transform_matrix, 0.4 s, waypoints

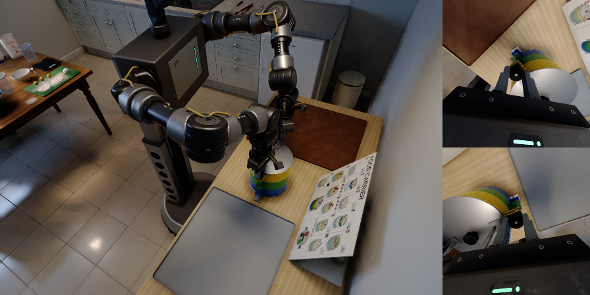R 509 -193 202, 0 0 -100, -30 -95 0, 27. L 535 29 202, 0 0 -100, 51 -86 0, 27. Base. Camera 655 -761 1013, -31 59 -75, 91 40 -7
right matrix: 0.954 -0.299 -0.002 0.509 -0.299 -0.954 0.000 -0.193 -0.002 0.001 -1.000 0.202; gripper: 0.027
left matrix: 0.862 0.506 -0.001 0.535 0.506 -0.862 -0.001 0.029 -0.002 0.000 -1.000 0.202; gripper: 0.027
base: 0.000 0.000 0.000

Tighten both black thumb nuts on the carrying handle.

right matrix: 0.467 -0.884 -0.002 0.509 -0.884 -0.467 0.001 -0.193 -0.002 0.001 -1.000 0.202; gripper: 0.000
left matrix: 0.940 -0.342 -0.002 0.536 -0.342 -0.940 0.000 0.030 -0.002 0.001 -1.000 0.202; gripper: 0.000
